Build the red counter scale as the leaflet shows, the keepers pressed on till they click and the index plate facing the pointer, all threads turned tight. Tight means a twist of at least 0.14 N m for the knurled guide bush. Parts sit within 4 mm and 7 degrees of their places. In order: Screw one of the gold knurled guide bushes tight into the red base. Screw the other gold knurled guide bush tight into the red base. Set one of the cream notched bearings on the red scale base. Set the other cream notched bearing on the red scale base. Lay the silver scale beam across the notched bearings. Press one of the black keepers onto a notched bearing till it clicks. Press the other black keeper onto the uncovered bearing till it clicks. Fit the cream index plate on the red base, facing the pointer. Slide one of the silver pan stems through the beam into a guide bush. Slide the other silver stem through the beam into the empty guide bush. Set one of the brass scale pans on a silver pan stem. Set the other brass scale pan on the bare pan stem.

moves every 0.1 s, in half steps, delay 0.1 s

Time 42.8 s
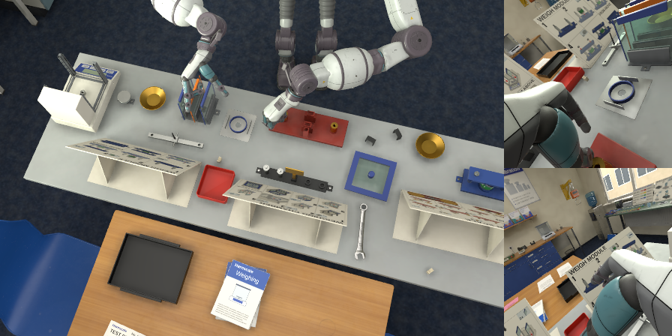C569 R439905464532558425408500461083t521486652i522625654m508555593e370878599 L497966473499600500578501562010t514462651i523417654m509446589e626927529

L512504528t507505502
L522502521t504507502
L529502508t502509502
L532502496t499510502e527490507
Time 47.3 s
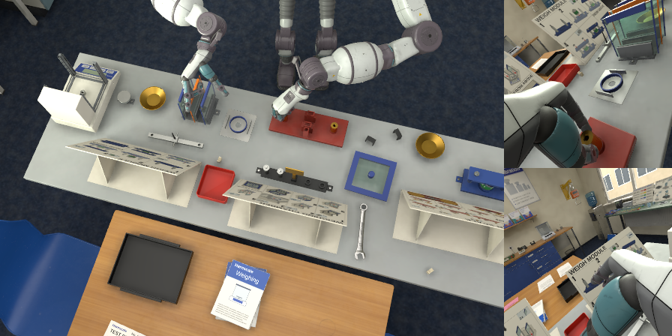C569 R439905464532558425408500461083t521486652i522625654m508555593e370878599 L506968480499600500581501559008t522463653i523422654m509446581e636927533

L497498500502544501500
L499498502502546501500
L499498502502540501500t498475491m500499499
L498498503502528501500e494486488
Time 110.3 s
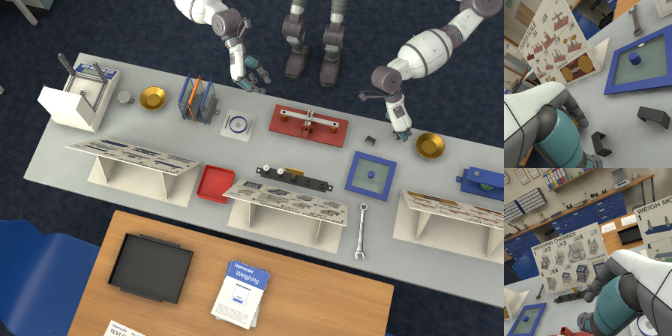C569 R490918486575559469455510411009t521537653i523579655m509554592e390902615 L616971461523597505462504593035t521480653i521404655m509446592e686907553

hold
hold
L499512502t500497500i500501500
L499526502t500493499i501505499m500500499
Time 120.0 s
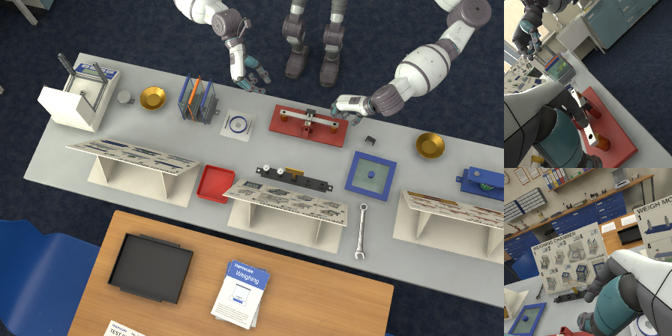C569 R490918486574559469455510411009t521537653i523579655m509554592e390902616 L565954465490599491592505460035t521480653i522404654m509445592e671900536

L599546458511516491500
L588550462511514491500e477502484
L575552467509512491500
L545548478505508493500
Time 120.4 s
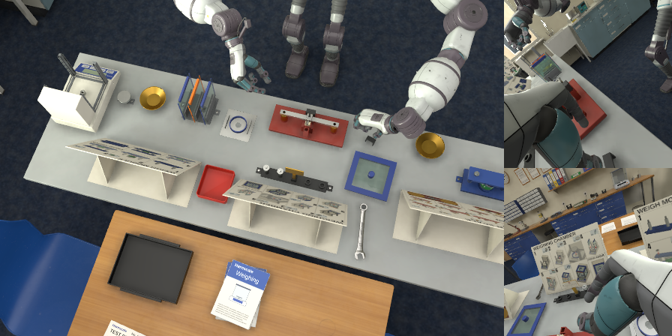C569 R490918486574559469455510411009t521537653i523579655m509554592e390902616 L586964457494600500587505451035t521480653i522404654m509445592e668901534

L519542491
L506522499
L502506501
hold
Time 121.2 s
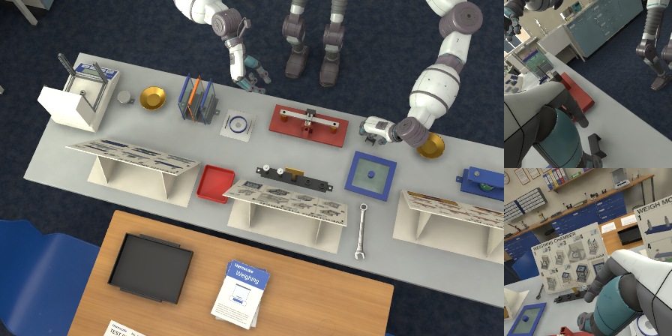C569 R490918486575559469455510411009t521537653i523579655m509554592e390902616 L590973455496600502586504448033t521479653i521405655m509445592e665904533

L501528498t500499500i500502500m500500501
L500518500t500495499i500505500m500500499
Lt499503500i499498500m500500501
Li500499500
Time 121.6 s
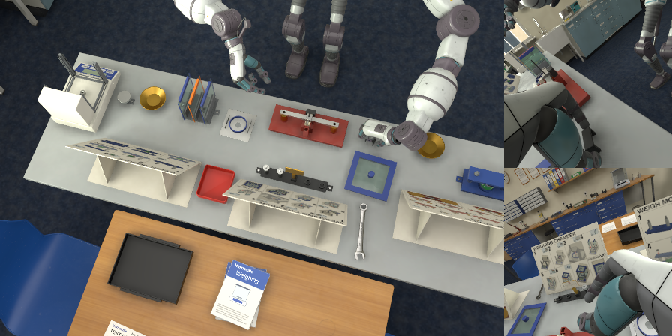C569 R490918486575559469455510411009t521537653i523579655m509554592e390902616 L590978455496600502585504448026t522474653i522410654m509445592e663907533

hold
Lt500499500i500501500
Lt500495500i500505500
Lt500491500i501508500
Lt500489500i501510500
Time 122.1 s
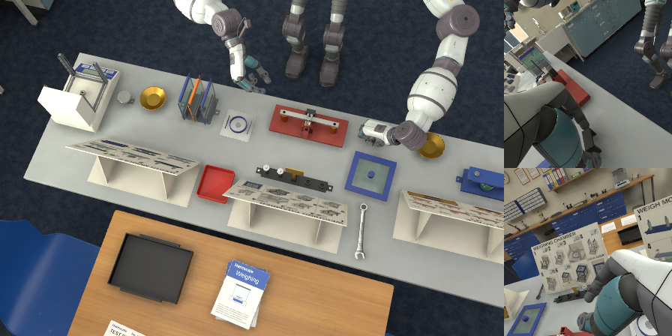C569 R490918486575559469455510411009t521537653i523579655m509554592e390902616 L590978455496600501585504448025t521473653i522411654m509445593e663907533

Lt500499500i500502500
Lt501491498i501510498m500500497
Lt502481494i503519494m500501496
Lt503474492i504525492
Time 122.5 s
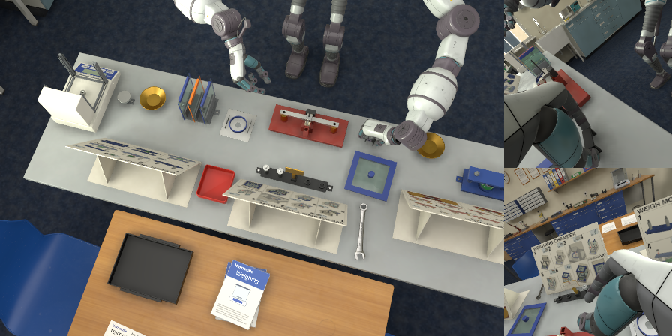C569 R490918486575559469455510411009t521537653i523579655m509554592e390902616 L590978455496600501585504448017t521468653i523416654m509445591e663907533

Lm500500496
Lt502474492i504525492m500500496
Lm500500496
Lm500500496
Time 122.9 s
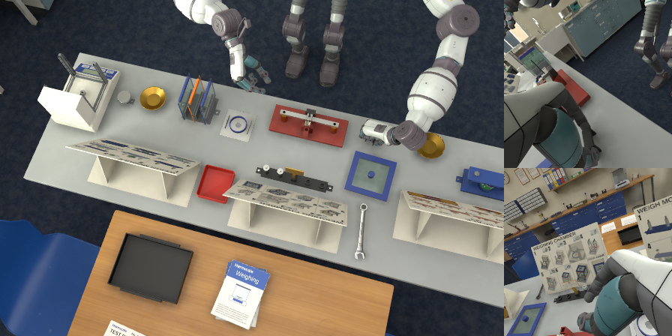C569 R490918486575559469455510411009t521537653i523579655m509554592e390902616 L590978455496600501585504448015t521467652i523417654m509446586e663907533

Lm500500496
L500496500
L500482500m500500496
L498462499
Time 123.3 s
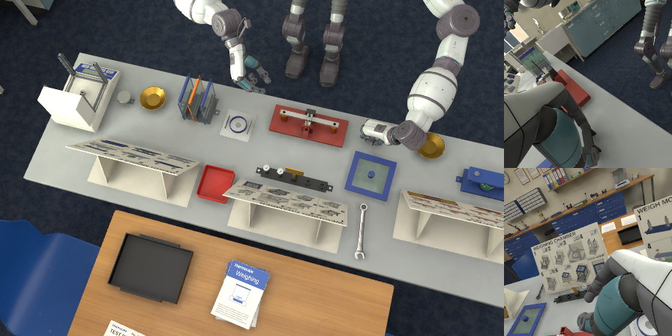C569 R490918486575559469455510411009t521537653i523579655m509554592e390902616 L590977455496600502585504448015t521467652i523417654m509446582e663907533

L488440503500498500500e511470495
L475422507501496498500m500498499
L463406508500494500500
L451400510502494501500
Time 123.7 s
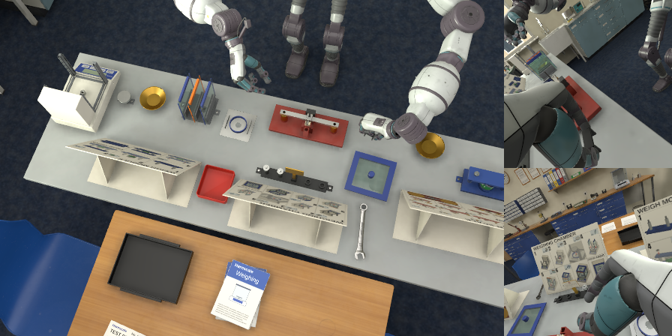C569 R490918486575559469455510411009t521537653i523579655m509554592e390902616 L586963455497600501586503450016t521467652i523417654m509445579e665901532

L443400511502492501500
R500500500 L432408513502490501500e490470486
L414432517500488500500e483476483
L398454518500486500500e474490481
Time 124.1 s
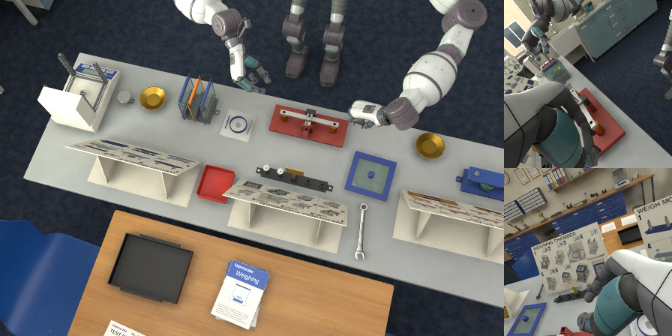C569 R490918486575559469455510411009t521537653i523579655m509554592e390902616 L573942458497600501590504456016t521467652i523417654m509444579e664895530

L389480521502486501500e465500477
L387498520500484503500
L389520521499484502500
L394534521499484502500
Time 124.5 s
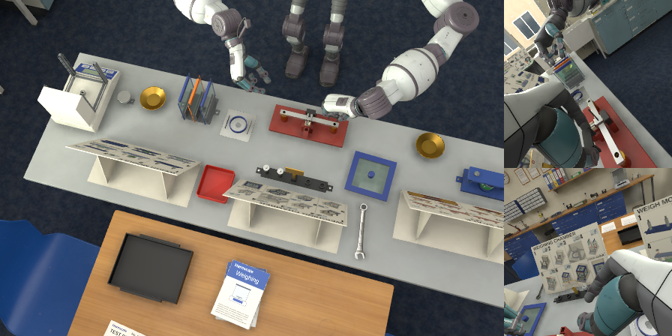C569 R490918486575559469455510411009t521537653i523579655m509554592e390902616 L549939463497600501594504466016t521467652i523417654m509444579e657894525

L408548518499486502500e460522487
L425554515499490502500e465522490
L454550509499494502500e478522497
L483542503e492520501
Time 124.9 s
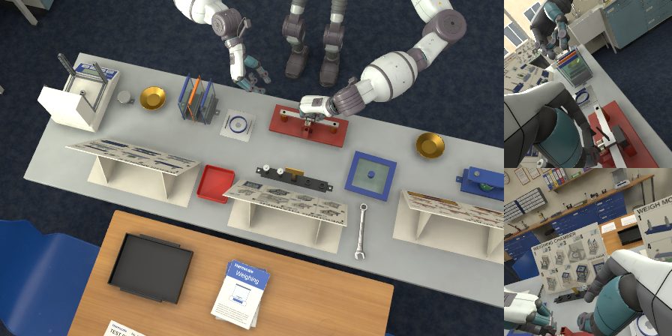C569 R490918486575559469455510411009t521537653i523579655m509554592e391902616 L530948467497600501597503475016t521467652i523417654m509444579e648899522

L498524499
Lt504475492
hold
hold
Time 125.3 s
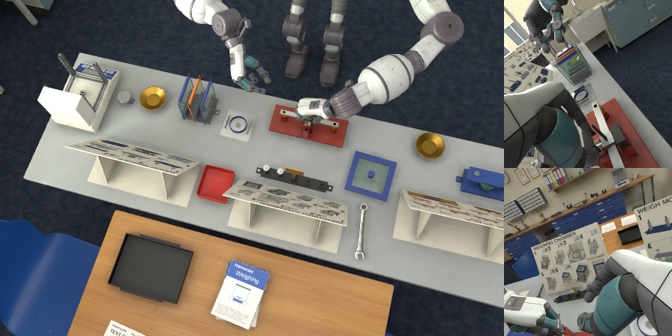C569 R490918486575559469455510411009t521537653i523579655m509554592e390902616 L529952467496600501597504475016t522467652i523417654m509444579e646902522

L500508500499498502500
L500514500496498502500
L500518500
L500518500
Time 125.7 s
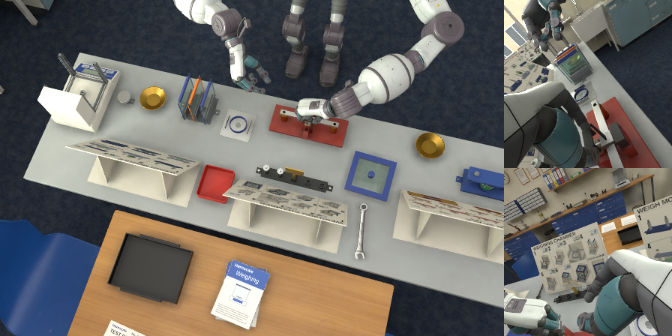C569 R490918486575559469455510411009t521537653i523579655m509554592e390902616 L529954467495600499597504476016t522467652i523417654m509444579e647903523

L500518500
L500518500
L500518500
L500520500
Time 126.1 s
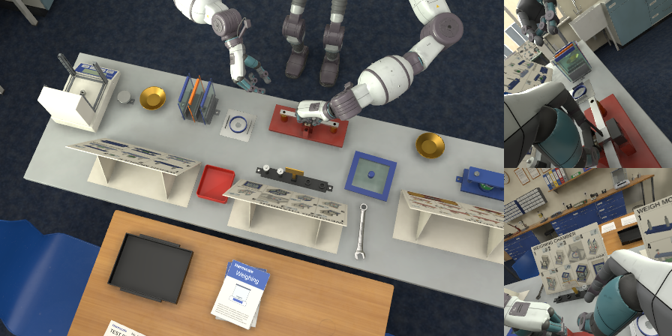C569 R490918486575559469455510411009t521537653i523579655m509554592e390902616 L529958467495600499597504476016t522467652i523417654m509444579e647904523

L500518500
L500518500
L500522500500498500500
L500526500
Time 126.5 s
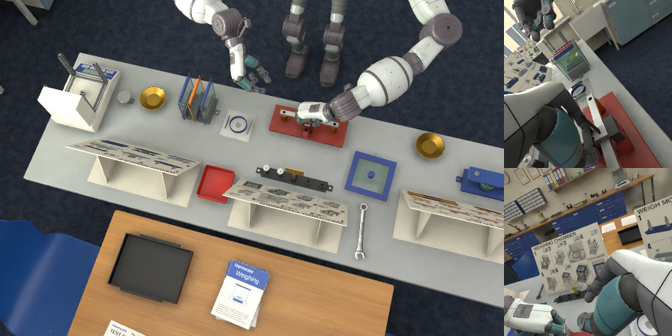C569 R490918486575559469455510411009t521537653i523579655m509554592e390902616 L529961467495600499597505476016t522467652i523417654m509444579e647906524

L500528500
hold
hold
L500534500e500504500
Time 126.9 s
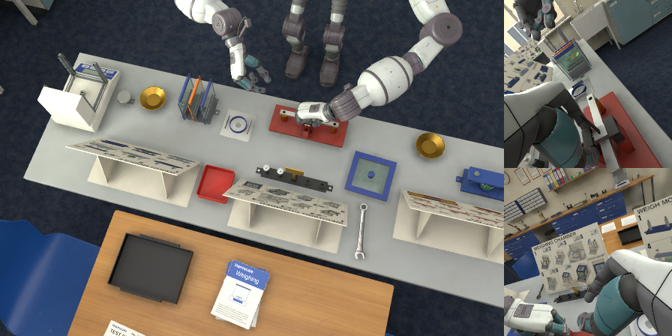C569 R490918486575559469455510411009t521537653i523579655m509554592e391902616 L529961467494600498597505477016t522467652i523417654m509444579e647906524

L502542501
L502546501
L500552500t502475493
hold
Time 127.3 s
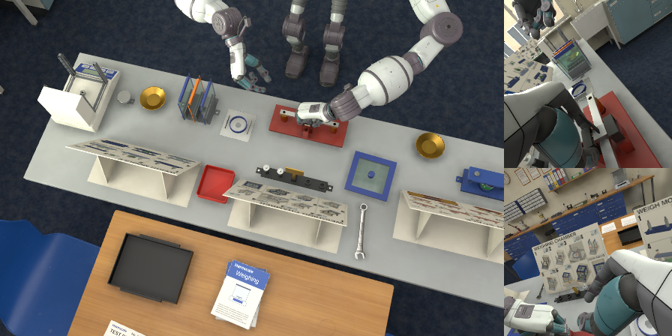C569 R490918487574559469455509411009t521537653i523579655m509554592e390902616 L529961467494600498597505477016t522467652i523418653m509444579e647906524

L501548498
L501530498
L501514498
L500500500
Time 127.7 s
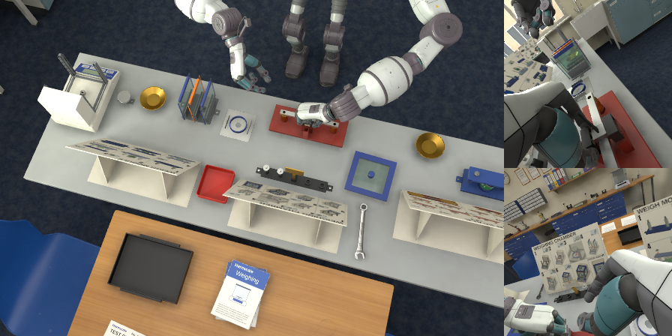C569 R490918486574559469455509411009t521537653i523579655m509554592e390902616 L529962467495600498597505477016t521467652i523418653m509444579e647906524

L500488500
L500486500
L500488500
hold
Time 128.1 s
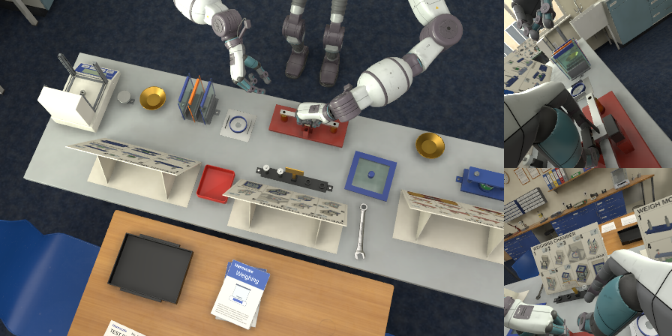C569 R490918485575559469455510411009t521537653i523579655m509554592e390902615 L529961467495600499597504477016t521467652i523417654m509444579e647906524

hold
L500490500t502480495i503519495
Lt501493499i501507499
Lt500501500i500499500
L500488500
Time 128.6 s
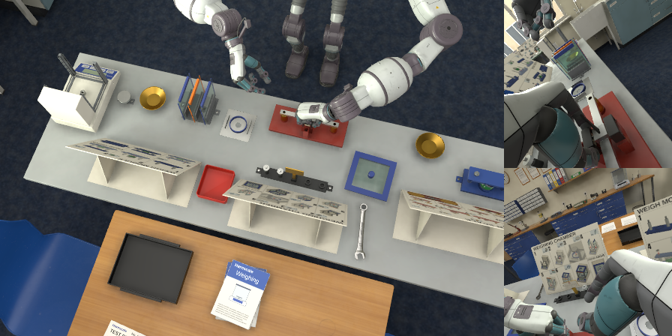C569 R490918485575559469455510411009t521537653i523579655m509554592e390902616 L529961467495600499597505477018t522468653i523416655m509444579e647906524

L502478501t500500499i500499499
L502472501t500500499
L502466501t500502500i500498500
L499470502t500508501i499493501m500501505e502482497
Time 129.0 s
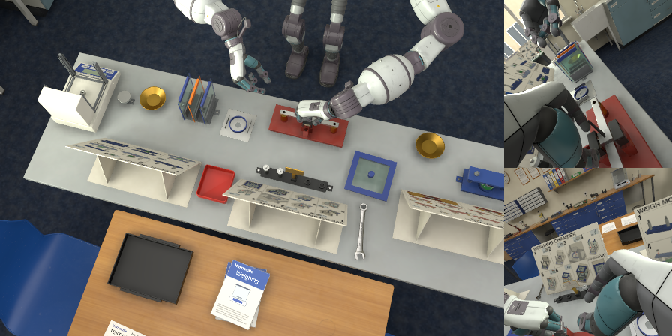C569 R490918486575559469455510411009t521537653i523579655m509554592e390902616 L529955467495600498597505477019t522469652i523415654m509444579e647904523

L499484502t500510501i499490501m500502509e501486496
Lm500502509
Lm499500507
Lt500502500m499500505
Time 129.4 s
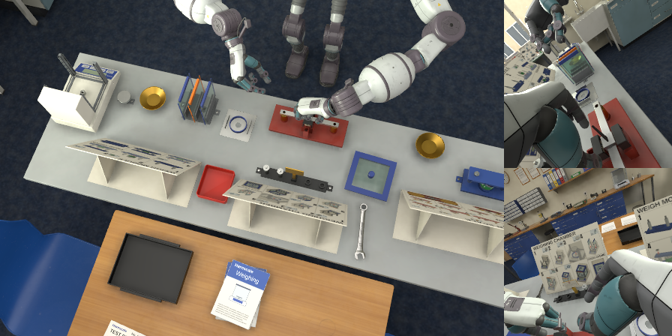C569 R490918486575559469455510411009t521537653i523579655m509554592e390902616 L529952467495600499597504477032t521478653i522406655m509446588e648902523

R501502498 L500496500m500500504
R506508485 L502480501500498500500
R512514467 L503464500503492500500
R521526443 L508460496511476498500
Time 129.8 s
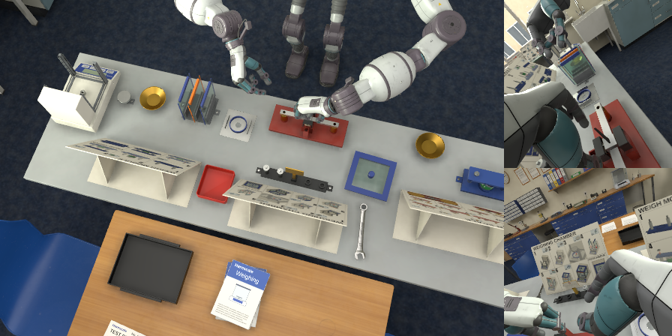C569 R491919483575559469455510411009t521537653i523579655m509554592e391903614 L529949467495600499597505478034t521480653i522405655m509446592e648901522

R527534424e537522438 L514466490517458497500
R532540410500500497500e547522428 L518468488520448500500
R535542402e555524423 L519466491522444501500
R536546401e561526421 L522466493522442503500
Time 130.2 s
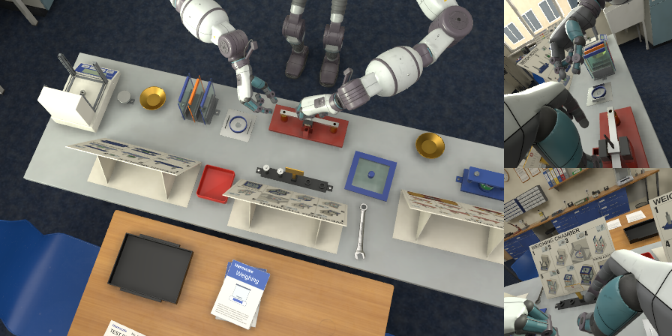C569 R496927466576558470456511411009t521537653i523579655m509554592e399907601 L532941466495599511599504511034t521480653i522405655m509446592e652897524

R535544400e565522423 L522464493521442508500
R535544400e569518424 L523466492522442511500
R536542398497500500500 L523464492521442512500
R538544399 L523466495518442513500
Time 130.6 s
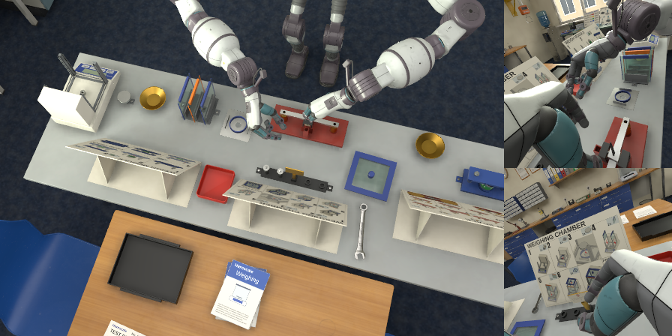C569 R504936444576558470457511411009t521537653i523579655m509554592e413911584 L536933465482596522585503553034t521480653i522405655m509446592e662892528

R535546402 L523468495517442514500e550480530
R531540409500502500500 L523468495514442518500
R527536421e572498443 L524466497513442519500
R516534450e549502466 L524466500512442521500
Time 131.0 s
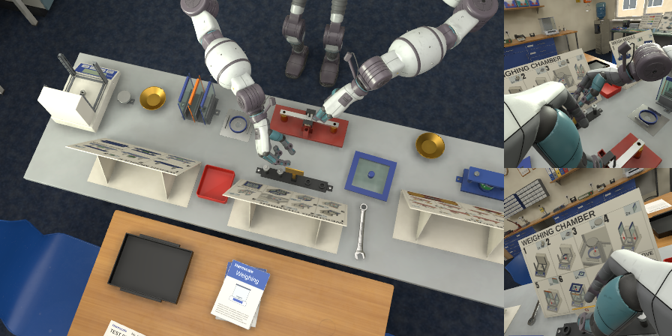C569 R511946424577557471457511410009t521537653i523579655m509554592e430913569 L540926463461590522554503584034t521480653i522405655m509446592e672889534

R505534479e525510489 L524468500509442521500
R498520496 L520468502507442522500
L519466501505442523500
R500500500 L522466501503442524500
